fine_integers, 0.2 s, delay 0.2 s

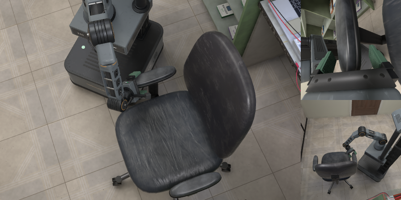R 289 314 614, -85 14 -50, 49 51 -70, 90. Camera 951 710 2383, -32 -17 -93, -41 91 -2
28863,31379,61436,-11175,-18126,4678,9027

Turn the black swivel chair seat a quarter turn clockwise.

30011,31415,62232,-11295,-18326,4284,9400
